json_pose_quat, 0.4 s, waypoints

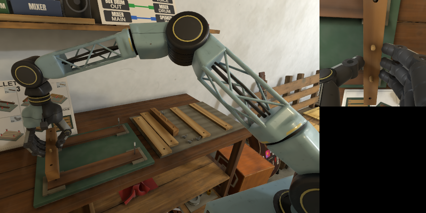R 547 664 109, 1 4 -100, -18 98 4, 28, tips 0 -27 175, 30 23 178, 0 24 178, -30 24 178. Base. Camera -59 470 546, 84 -32 -45, -33 -94 6
{"arm": {"position": [0.547, 0.664, 0.109], "rotation": [0.005, -0.089, 0.996, 0.022], "gripper": 0.028, "thumb": [0.000, -0.027, 0.175], "index": [0.030, 0.023, 0.178], "middle": [0.000, 0.024, 0.178], "ring": [-0.030, 0.024, 0.178]}, "base": [0.000, 0.000, 0.000]}

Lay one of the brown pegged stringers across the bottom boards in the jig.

{"arm": {"position": [0.547, 0.664, 0.084], "rotation": [0.006, -0.089, 0.996, 0.023], "gripper": 0.013, "thumb": [0.000, 0.002, 0.162], "index": [0.030, 0.006, 0.172], "middle": [0.000, 0.006, 0.172], "ring": [-0.030, 0.007, 0.172]}}
